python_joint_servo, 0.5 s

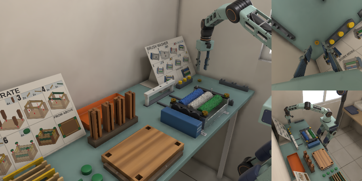R joints 12 60 -33 64 30 65 -13, 589 -306 112, -1 0 -100, 52 85 -1, 44. Torso joints 385. Base. Camera -48 1045 654, 60 -66 -45, -74 -68 0
arm.servo_j([0.213, 1.043, -0.568, 1.110, 0.529, 1.131, -0.219])
arm.gripper.move(0.044)
torso.move(0.385)
base.move(0.000, 0.000, 0.000)

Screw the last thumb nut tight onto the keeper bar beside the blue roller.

arm.servo_j([0.246, 1.134, -0.529, 1.079, 0.547, 1.050, -0.251])
